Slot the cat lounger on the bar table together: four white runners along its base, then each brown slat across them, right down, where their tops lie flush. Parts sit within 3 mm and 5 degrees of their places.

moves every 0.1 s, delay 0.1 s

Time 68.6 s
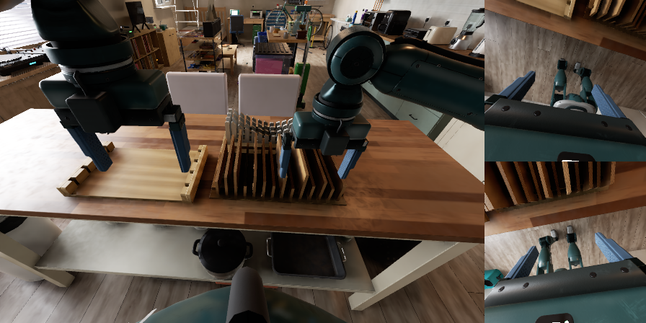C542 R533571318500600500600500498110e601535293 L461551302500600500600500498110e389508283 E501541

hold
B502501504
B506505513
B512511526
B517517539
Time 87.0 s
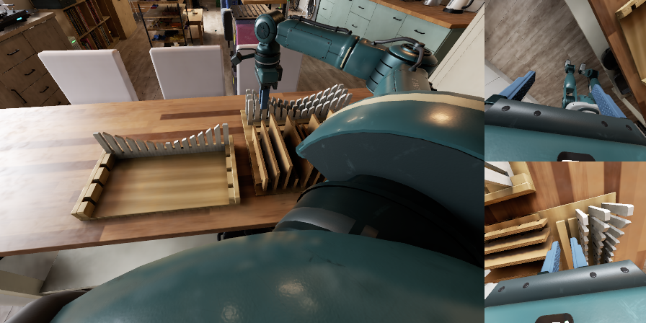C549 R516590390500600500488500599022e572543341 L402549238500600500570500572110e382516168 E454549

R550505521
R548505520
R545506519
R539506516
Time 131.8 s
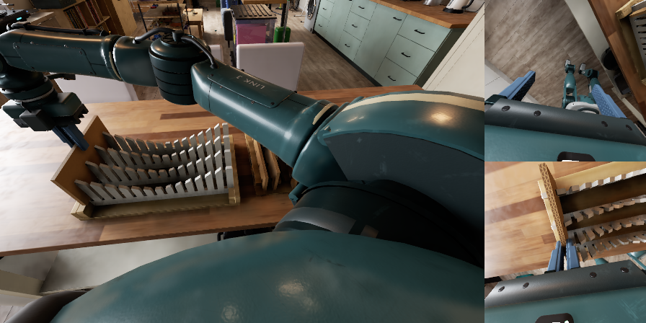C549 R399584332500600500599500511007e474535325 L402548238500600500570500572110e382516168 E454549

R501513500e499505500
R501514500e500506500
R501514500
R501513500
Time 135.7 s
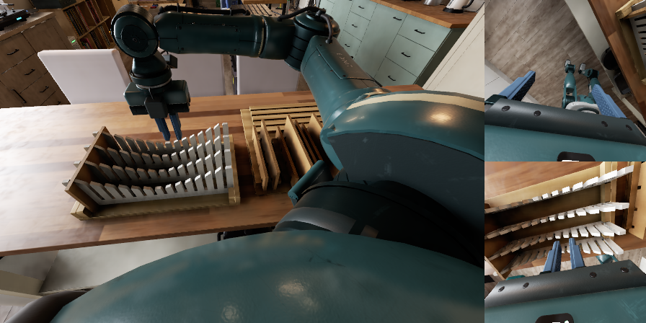C549 R458579337499600501599501511017e532533351 L402548238500600500570500572110e382516168 E454549

R557502504
R558502505
R558502505
R557502505
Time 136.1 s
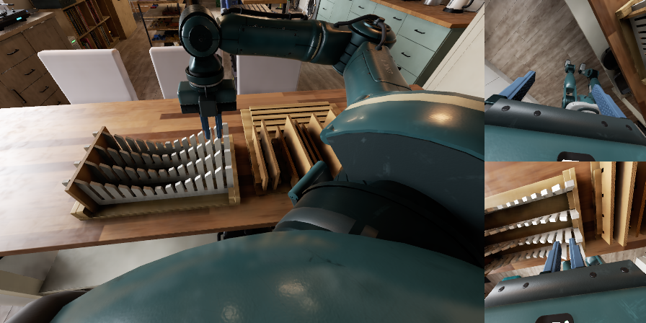C549 R482579339499600501599501511017e556536348 L402548238500600500570500572110e382516168 E454549

R557501505
R557501505
R557501505
R557501506
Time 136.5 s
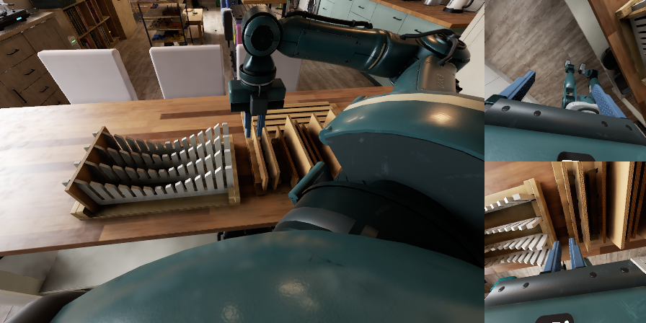C549 R507580341499600500599501511017e581538335 L402548238500600500570500572110e382516168 E454549

R556502505e540509453 Le500500499
R557502505e536511450
R557501505
R556501505e524501451
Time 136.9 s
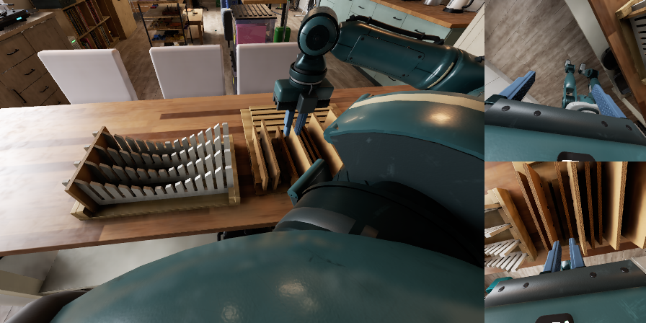C549 R534581343499600500599501511017e602542308 L402548238500600500570500572110e382516168 E454549

R556502505e520491451
R555501506e515488456
R554500506e510492461
R547501505e506498470
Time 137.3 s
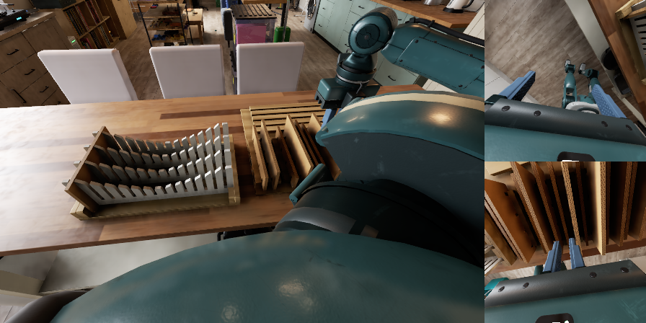C549 R555581345499600500599501511017e608539293 L402548238500600500570500572110e382516168 E454549

R539502503
R526503502
R513506501
R506506501500500499500
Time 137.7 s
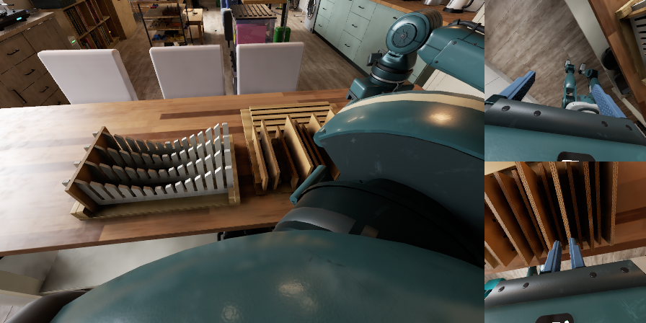C549 R572582346499600500599501511017e610539282 L402548238500600500570500572110e382516168 E454549

hold
R500501500
hold
hold
hold
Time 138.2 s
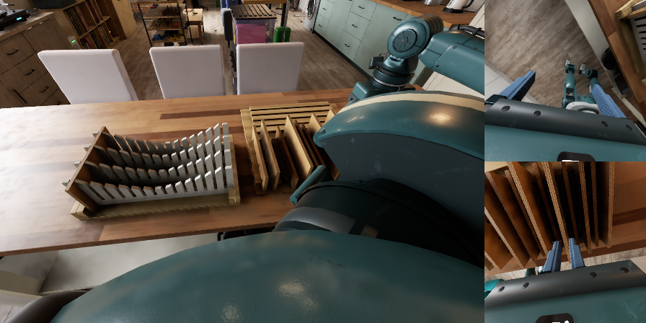C549 R573584346500600500599500511017e610539282 L402548238500600500570500572110e382516168 E454549

R499503505
R498506510
R497511516
R497515519501500500500
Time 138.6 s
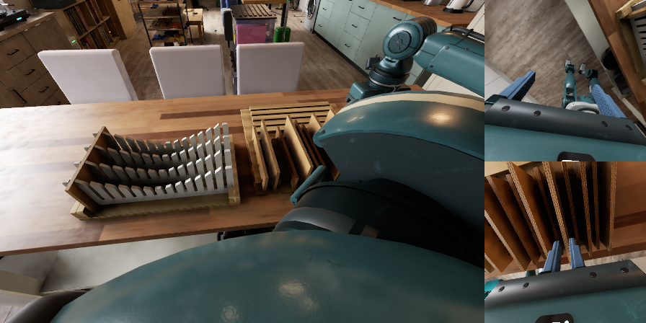C549 R573586349500600500599500511017e610539284 L402548238500600500570500572110e382516168 E454549

R497518516
R499518510e499503508
R500514506e500504505
R500509503e498505503
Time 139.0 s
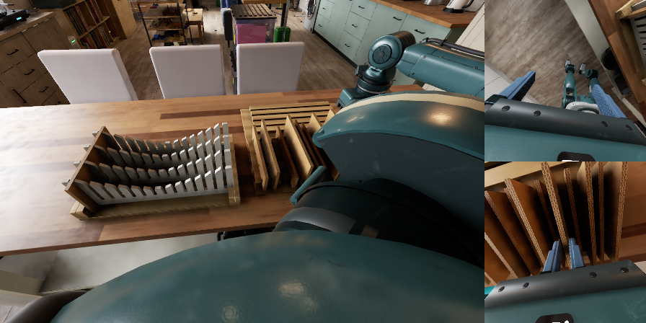C549 R572593355500600500599500511017e609539289 L402548238500600500570500572110e382516168 E454549

R499505502e500500501
Re500498500
hold
hold
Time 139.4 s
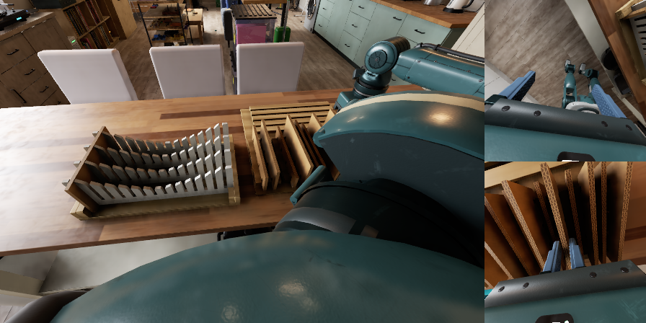C549 R572595356500600501599500512017e609540290 L402548238500600500570500572110e382516168 E454549

R500500499500500500483
hold
hold
hold
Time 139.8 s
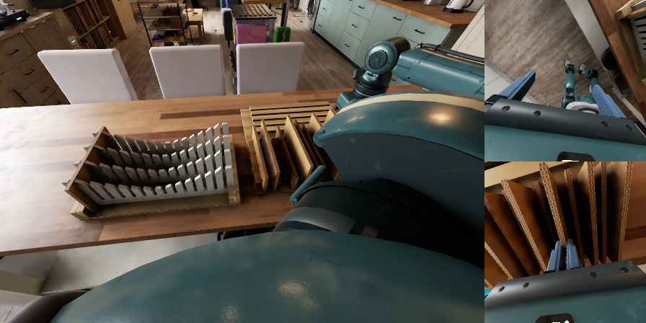C549 R572595356500600501599500511007e609540290 L402548238500600500570500572110e382516168 E454549

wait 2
R500493500
R500485500
R500474500
R497463500e500500505
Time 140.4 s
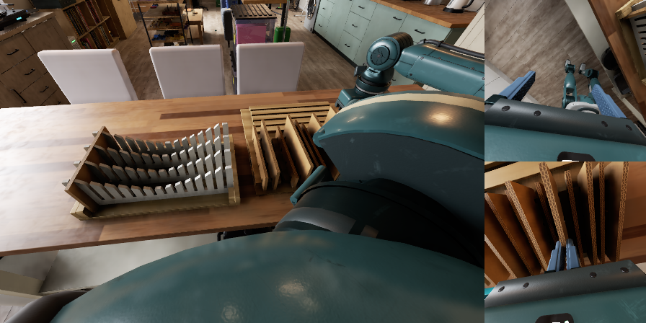C549 R572592356500600501599500512007e609539290 L402548238500600500570500572110e382516168 E454549

R489456499e498493510 Le500500499
R479456497e496480513
R467463495e494481519
R457471494e492492526
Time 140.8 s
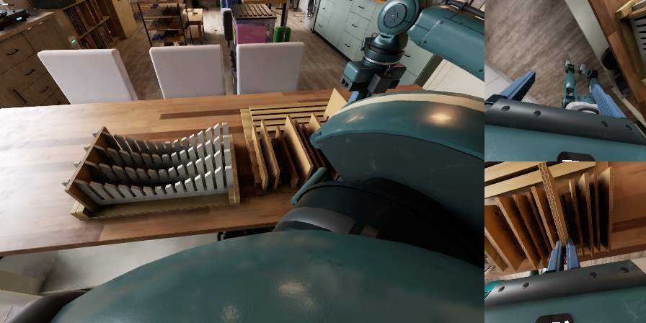C549 R567574355500600501599500512007e608535293 L402548238500600500570500572110e382516168 E454549

R451482493
R448491492
R447496491499500501500
R447497491
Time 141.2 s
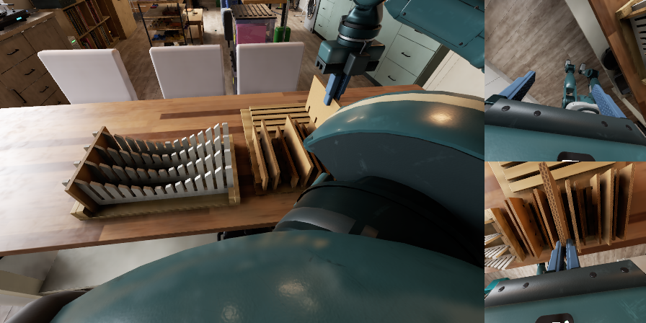C549 R548565352500600501599500512007e603533306 L402548238500600500570500572110e382516168 E454549

R447497492
R446497492
R447497491
R447497491
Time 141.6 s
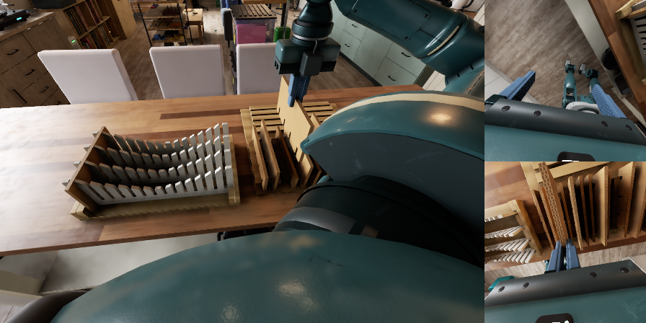C549 R525564348500600500599500512007e591535325 L402548238500600500570500572110e382516168 E454549

R447497491
R447496492e448508535
R450497492e451500527 Le500500499
R454498492e456493520 Le500501501
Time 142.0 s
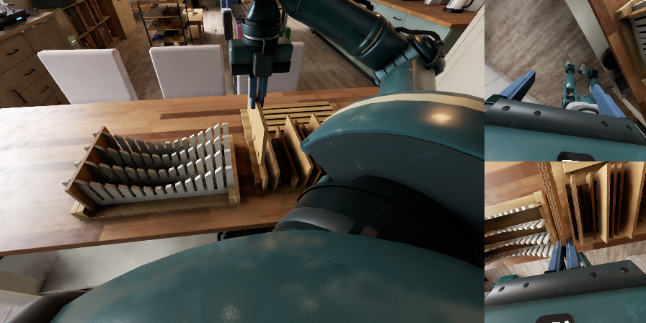C549 R502563345500600500599500512007e570540342 L402548238500600500570500572110e382516168 E454549

R462498494e465490513 Le500501502
R471499496e474490508
R483503497e487492503
R492506499e496497501
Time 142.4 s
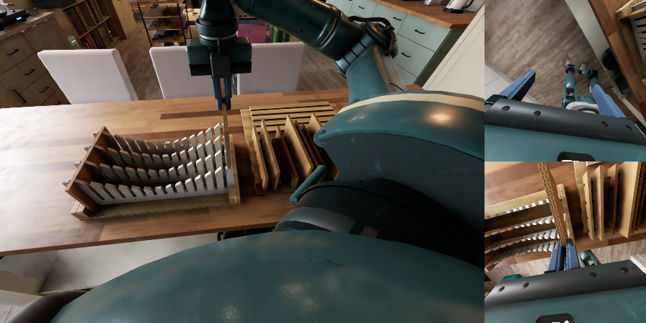C549 R486562342500600501599500512007e554537348 L402548238500600500570500572110e382516168 E454549

R498504500e499500500
Re500499500
hold
hold
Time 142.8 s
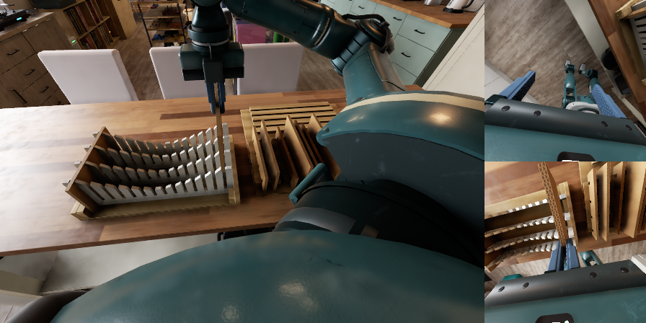C549 R483564342500600501599500512007e553536349 L402548238500600500570500572110e382516168 E454549

hold
hold
R501504498
R501509497
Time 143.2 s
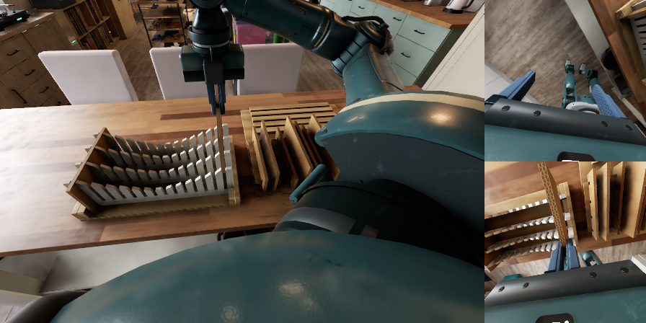C549 R483564342500600501599500512007e553536349 L402549238500600500570500572110e382516168 E454549

R501512497
R500513499
R500514500
R500513500
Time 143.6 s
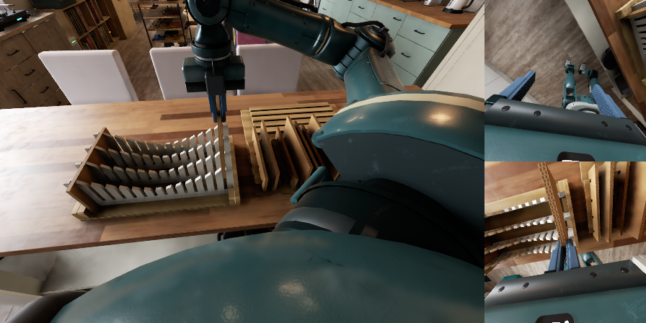C549 R484570341500600501599500512007e555538348 L402549238500600500570500572110e382516168 E454549

R500513500501500500500
R501514500
R501514500
R501514500
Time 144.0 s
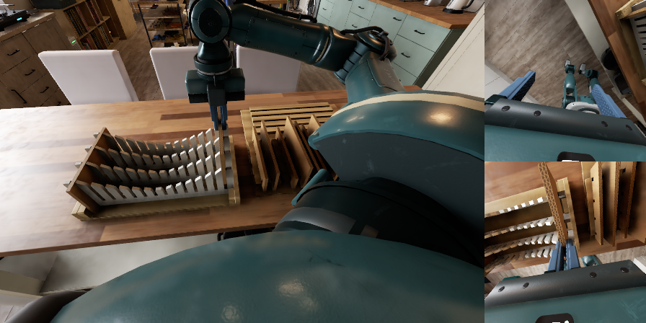C549 R484576341499600501599501511007e556540348 L402549238500600500570500572110e382516168 E454549

R500513500
R500514500
R501514500
R501513500
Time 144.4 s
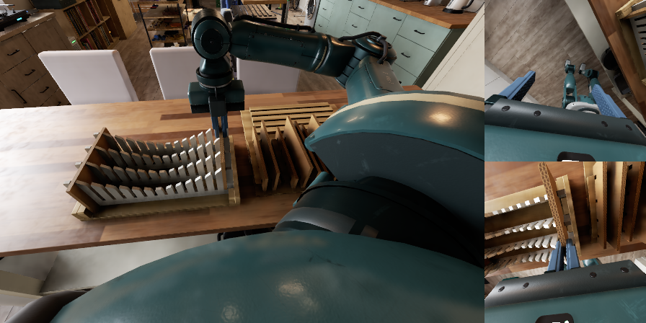C549 R484582341500600501599500511007e557542348 L402549238500600500570500572110e382516168 E454549

R501513500
R501513500
R501514500
R501514500
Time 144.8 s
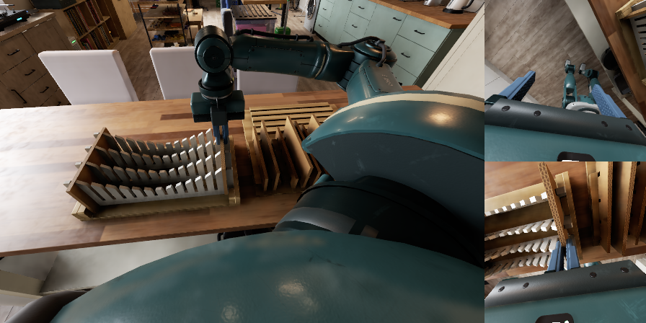C549 R484587341499600501599500511007e558543347 L402549238500600500570500572110e382516168 E454549

R501514500
R501514500
R501512500
R501509500
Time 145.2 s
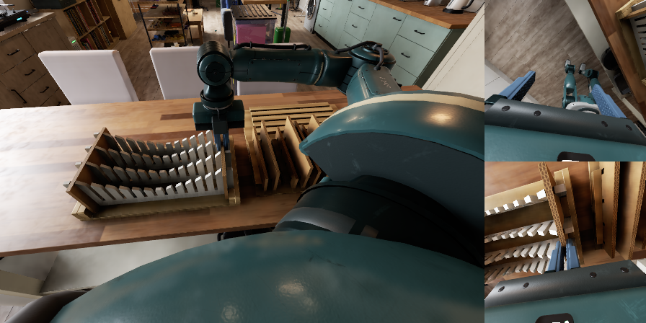C549 R483593341500600502599500511007e558545347 L402549238500600500570500572110e382516168 E454549

R501505500
hold
hold
R500500500500500500500
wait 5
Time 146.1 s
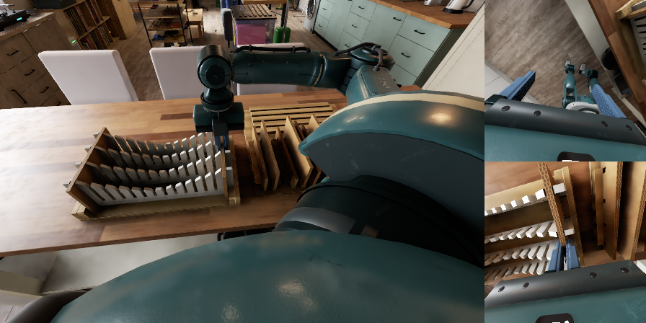C549 R483594341500600501599500511007e558546347 L402549238500600500570500572110e382516168 E454549

hold
hold
R500500500500500500510
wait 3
R500499500
R501496500
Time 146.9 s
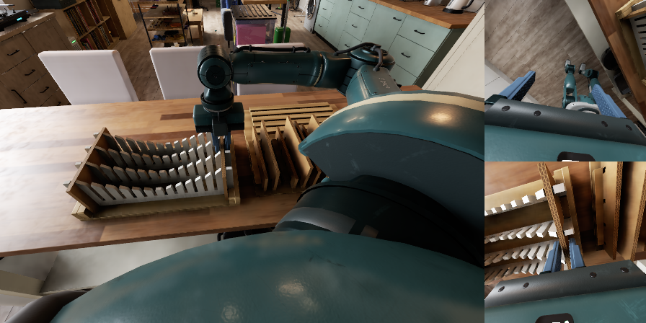C549 R483594341500600501599500511017e558546347 L402549238500600500570500572110e382516168 E454549

R501490500
R501478500
R503470500
R515473500
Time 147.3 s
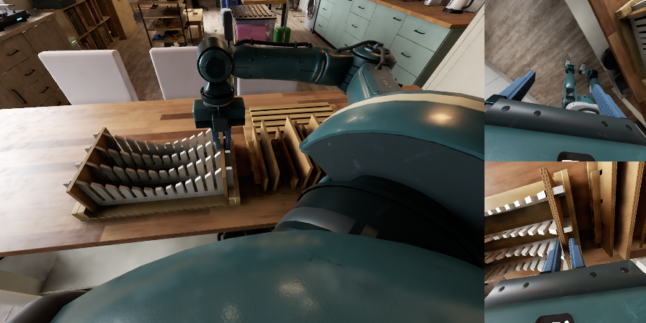C549 R484589341499600501599500511017e558544347 L402549238500600500570500572110e382516168 E454549

R528482500
R541493500
R548502501
R551506501499500499500
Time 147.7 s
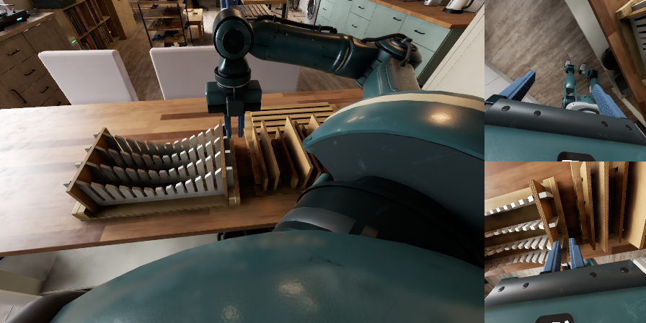C549 R495581341499600501599501511017e569541343 L402549238500600500570500572110e382516168 E454549

R551506500
R551506500
R550506501
R547506501e536492454
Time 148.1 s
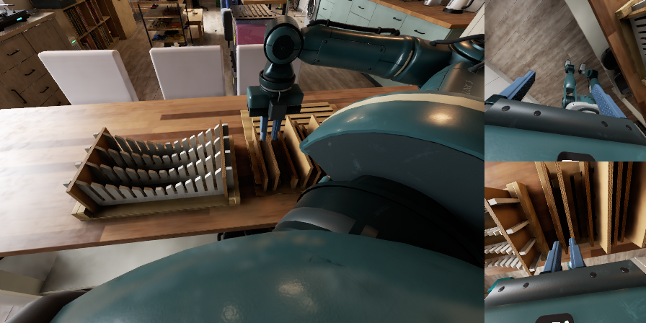C549 R516584341500600500599500511017e590537327 L402549238500600500570500572110e382516168 E454549

R542505500
R534505501
R525505501
R515506500
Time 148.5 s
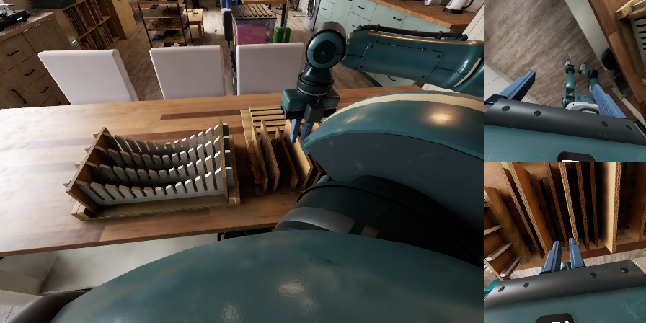C549 R534586342499600500599500511017e602533309 L402549238500600500570500572110e382516168 E454549

R506506500
R502504500
hold
hold
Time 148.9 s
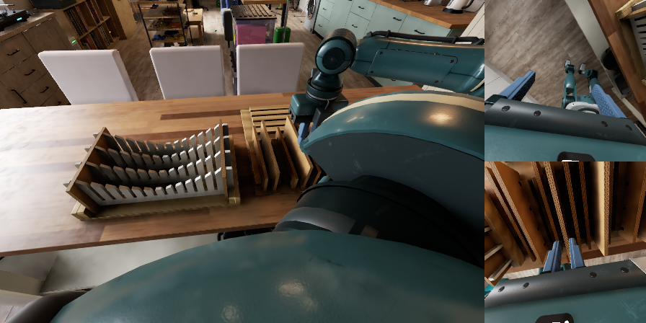C549 R538588341500600500599500511017e604532304 L402549238500600500570500572110e382516168 E454549

hold
hold
R499502505
R499505511
R498509518
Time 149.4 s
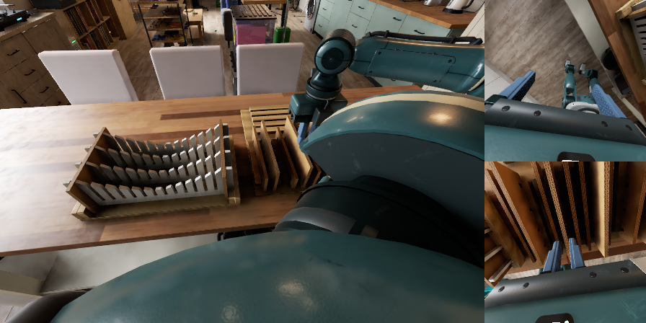C549 R538589343500600500599500511017e603532305 L402549238500600500570500572110e382516168 E454549

R498512521
R498515518
R498515513
R499512508
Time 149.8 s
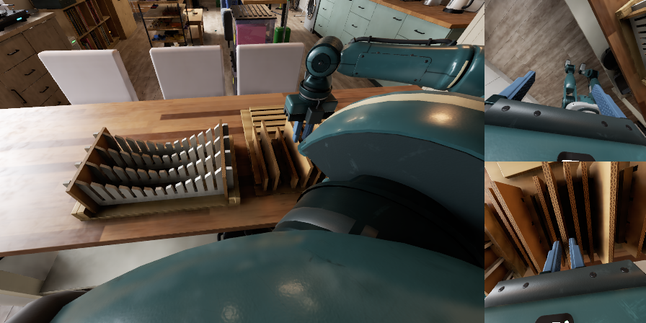C549 R537594351500600500599500511017e601532310 L402549238500600500570500572110e382516168 E454549

R500509504
hold
R500501501
hold
